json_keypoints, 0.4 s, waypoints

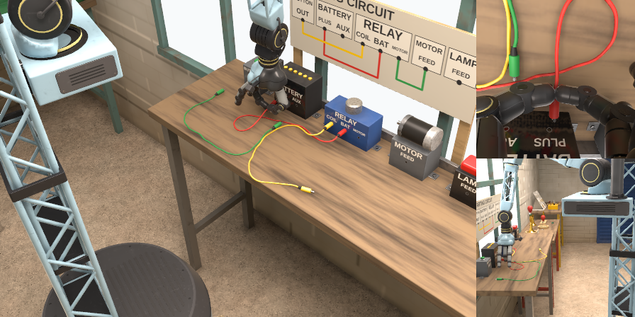R 619 -28 37, -1 9 -100, -32 94 8, 0, tips 0 -12 158, 30 97 175, 0 9 161, -30 97 175. Base. Camera -112 -1284 1114, 33 68 -66, 87 -49 -7
{"arm": {"points": [619.3, -38.5, 156.1, 621.8, -37.5, 35.7, 615.3, -18.7, 37.4], "thumb": [0.0, -12.5, 158.0], "index": [30.3, 96.9, 174.9], "middle": [0.0, 8.5, 160.6], "ring": [-30.3, 96.9, 175.3]}, "base": [0.0, 0.0, 0.000]}

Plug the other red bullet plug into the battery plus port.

{"arm": {"points": [634.1, -40.0, 152.0, 638.0, -38.0, 31.6, 631.1, -19.2, 33.4], "thumb": [0.0, 1.4, 149.0], "index": [30.3, 94.7, 175.7], "middle": [0.0, -14.5, 144.6], "ring": [-30.3, 94.5, 176.1]}, "base": [0.2, 0.0, 0.001]}
